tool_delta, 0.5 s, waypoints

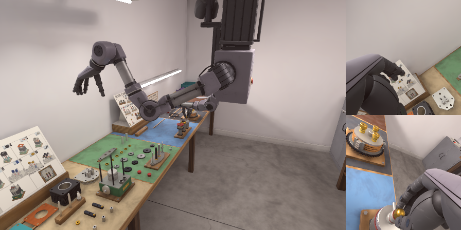R 124 670 1778, 0 100 0, 82 0 58, 8, tips 12 33 124, 21 57 125, 5 55 125, -12 43 56, -28 40 51. L -378 248 970, 0 100 0, 93 0 -38, 96, tips 15 12 123, 26 -105 124, 5 -106 125, -16 -106 122, -40 -102 103. Base. Camera 1618, 0 35 94, 100 0 0

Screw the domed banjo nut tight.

R503499500500500501503t500498500i500502500m500501500r500500500l500500500 L500500500 B500500500
